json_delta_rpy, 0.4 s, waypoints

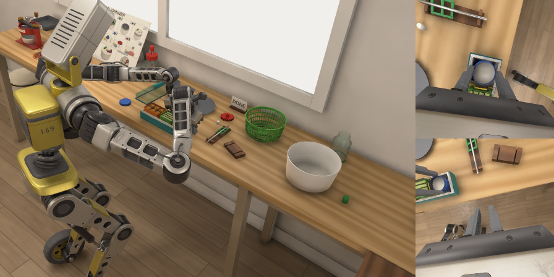R 436 -229 154, 35 10 -93, 29 -96 0, 18. L 503 -58 73, 10 -34 -93, -96 -29 0, 48. Base. Camera -325 -1254 1081, 51 62 -60, 81 -59 8

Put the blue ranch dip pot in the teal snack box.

{"right": {"position": {"x": 0.1, "y": 0.3, "z": 0.3}, "rotation": {"roll": 0.3, "pitch": -0.4, "yaw": -0.1}}, "left": {"position": {"x": 0.2, "y": 0.5, "z": -6.4}, "rotation": {"roll": -0.3, "pitch": -0.6, "yaw": 0.6}, "grip": 0.41}, "base": {"forward": 0.1, "left": -0.1, "turn_left": 0.0}}
